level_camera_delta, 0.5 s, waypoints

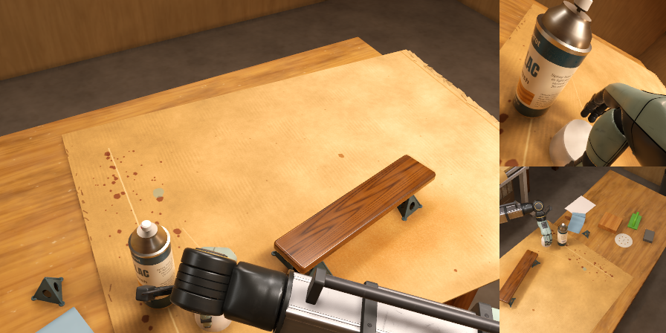R -66 750 491, 0 100 0, 5 0 100, 73, tips 15 3 124, 21 92 125, 4 91 125, -13 93 122. Camera 807, 0 68 73, 100 0 0

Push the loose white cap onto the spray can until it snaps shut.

R500525500500500500483t500509500i500490500m500491500r500492500
